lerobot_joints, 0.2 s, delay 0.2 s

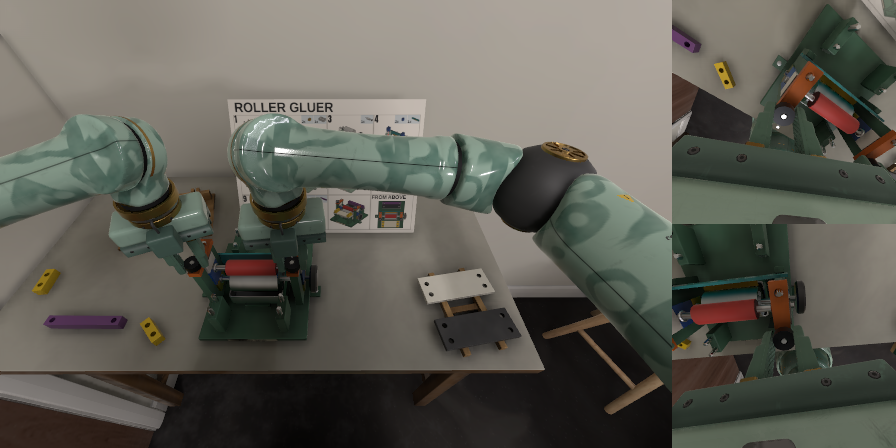R joints 91 1 -85 91 120 -117 -59, 422 71 150, 0 0 -100, 13 -99 0, 24. L joints 82 55 -73 122 123 -120 -52, 422 235 151, 0 0 -100, 38 -93 0, 24. Torso joints 283. Base. Head 0 49. Camera 167 0 535, 66 0 -75, 0 -100 0
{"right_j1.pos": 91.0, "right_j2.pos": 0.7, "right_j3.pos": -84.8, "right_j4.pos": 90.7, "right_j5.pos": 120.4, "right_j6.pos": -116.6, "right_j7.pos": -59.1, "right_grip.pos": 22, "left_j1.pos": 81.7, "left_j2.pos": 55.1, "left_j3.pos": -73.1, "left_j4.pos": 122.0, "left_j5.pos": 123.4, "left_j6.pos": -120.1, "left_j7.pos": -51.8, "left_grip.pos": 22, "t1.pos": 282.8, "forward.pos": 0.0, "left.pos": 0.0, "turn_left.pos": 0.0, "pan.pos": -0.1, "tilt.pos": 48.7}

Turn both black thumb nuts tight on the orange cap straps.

{"right_j1.pos": 97.2, "right_j2.pos": 1.0, "right_j3.pos": -91.7, "right_j4.pos": 90.9, "right_j5.pos": 121.5, "right_j6.pos": -106.7, "right_j7.pos": -15.6, "right_grip.pos": 0, "left_j1.pos": 75.3, "left_j2.pos": 54.1, "left_j3.pos": -65.5, "left_j4.pos": 122.1, "left_j5.pos": 124.8, "left_j6.pos": -125.7, "left_j7.pos": -97.3, "left_grip.pos": 0, "t1.pos": 282.9, "forward.pos": 0.0, "left.pos": 0.0, "turn_left.pos": 0.0, "pan.pos": -0.2, "tilt.pos": 48.7}
